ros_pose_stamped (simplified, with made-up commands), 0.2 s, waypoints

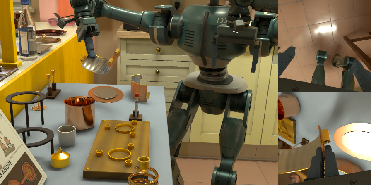R 495 -304 164, 30 41 -86, -55 -66 -51, 4. L 450 182 178, 0 0 -100, 0 -100 0, 110. Base. Camera 1533 378 427, -86 -41 -31, -44 90 2
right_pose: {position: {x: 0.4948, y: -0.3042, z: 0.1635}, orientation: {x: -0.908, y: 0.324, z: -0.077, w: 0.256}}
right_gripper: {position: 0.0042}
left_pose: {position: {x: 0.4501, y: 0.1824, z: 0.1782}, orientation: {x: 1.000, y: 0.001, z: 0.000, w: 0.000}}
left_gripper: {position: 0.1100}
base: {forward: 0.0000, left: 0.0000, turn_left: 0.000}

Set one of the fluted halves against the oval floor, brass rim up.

right_pose: {position: {x: 0.4710, y: -0.3052, z: 0.1665}, orientation: {x: -0.889, y: 0.374, z: -0.016, w: 0.263}}
right_gripper: {position: 0.0002}
left_pose: {position: {x: 0.4500, y: 0.1824, z: 0.1783}, orientation: {x: 1.000, y: 0.001, z: 0.000, w: 0.000}}
base: {forward: -0.0001, left: 0.0000, turn_left: 0.000}
